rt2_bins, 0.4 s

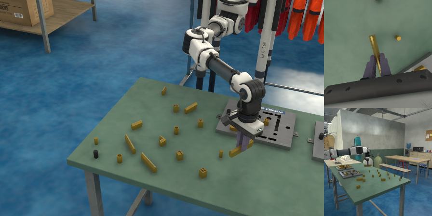R 842 212 92, 1 0 -100, -51 -86 0, 12. Base. Camera 1845 324 927, -76 -31 -57, -39 92 1

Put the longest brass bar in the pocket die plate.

0 58 135 129 128 129 25 255 128 128 128
